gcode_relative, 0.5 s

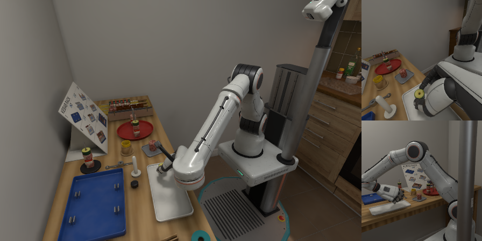R 574 60 914, 39 -57 -72, -83 -56 0, 15, tips 21 40 176, 21 92 178, 10 62 91, -14 58 81, -31 59 73. Base. Camera 768 667 1481, -36 -80 -48, -91 40 0

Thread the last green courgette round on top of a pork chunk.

G91 G1 X-2.4 Y-99.9 Z45.0 A0.0 B-0.1 C-2.6 S1.3
M100 (middle) 0.0 1.6 -1.3
M100 (ring) -0.5 3.0 -1.9
